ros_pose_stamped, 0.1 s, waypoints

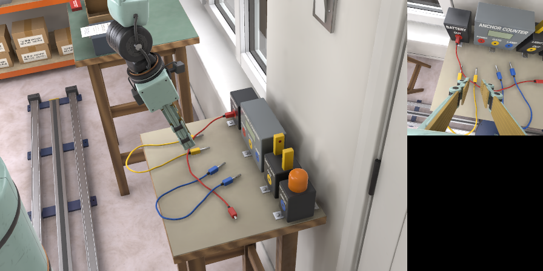R 363 -509 872, 1 -29 -96, -100 -4 0, 36. Camera -681 -359 1758, 75 -15 -65, -25 -97 -7
pose: {position: {x: 0.3633, y: -0.5088, z: 0.8719}, orientation: {x: 0.714, y: -0.684, z: 0.106, w: 0.103}}
gripper: {position: 0.0360}

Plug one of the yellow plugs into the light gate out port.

pose: {position: {x: 0.3635, y: -0.5203, z: 0.8689}, orientation: {x: 0.714, y: -0.684, z: 0.106, w: 0.103}}
gripper: {position: 0.0219}
